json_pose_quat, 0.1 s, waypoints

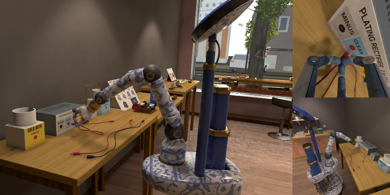R 638 -114 914, 65 -24 -73, 5 -94 35, 4, tips 0 -10 133, 8 5 131, -9 6 133. Base. Camera 207 1230 1374, 1 -98 -20, -100 -2 4
{"arm": {"position": [0.638, -0.114, 0.914], "rotation": [0.157, 0.925, 0.082, 0.336], "gripper": 0.004, "thumb": [0.000, -0.010, 0.133], "index": [0.008, 0.005, 0.131], "middle": [-0.009, 0.006, 0.133]}, "base": [0.000, 0.000, 0.000]}

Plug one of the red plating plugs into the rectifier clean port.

{"arm": {"position": [0.643, -0.116, 0.915], "rotation": [0.165, 0.921, 0.073, 0.345], "gripper": 0.002, "thumb": [0.000, -0.009, 0.132], "index": [0.009, 0.005, 0.131], "middle": [-0.007, 0.004, 0.132]}, "base": [0.001, 0.000, 0.000]}
